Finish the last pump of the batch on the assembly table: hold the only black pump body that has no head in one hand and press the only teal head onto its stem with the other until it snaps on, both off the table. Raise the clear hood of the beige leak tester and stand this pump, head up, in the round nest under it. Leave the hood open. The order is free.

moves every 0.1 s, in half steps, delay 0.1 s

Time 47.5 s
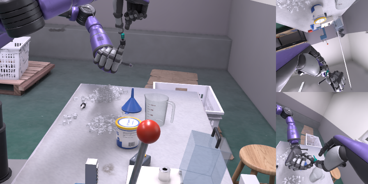C520 R487562641501596528552475582004t537554718i537608719m510560633r484557617l465559609e407535494 L480588653529418451519455587000t536429717i537396723m510440633r484442617l466441610e408569809

hold
hold
R488508499505504497500 L497498499
R484520499509508495500e489520483
R485530501509506495500
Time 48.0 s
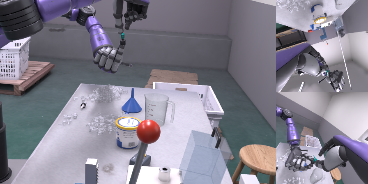C520 R487563641501595530553474581004t537554718i537608719m510560633r484557617l465559609e406536493 L481588653529418451519455587000t536429717i537396723m510440633r484442617l466441610e408569809

R492528506
R497528511
R497518508
R495506503
R496498500500502500500
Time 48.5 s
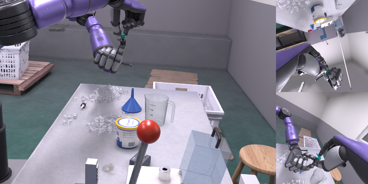C520 R486571643504594534555470578004t537554718i537608719m510560633r484557617l465559609e403540489 L481588653529418451519455587000t536429717i537396723m510440633r484442617l466441610e408569809

hold
hold
hold
hold
Rt500509500i500494500
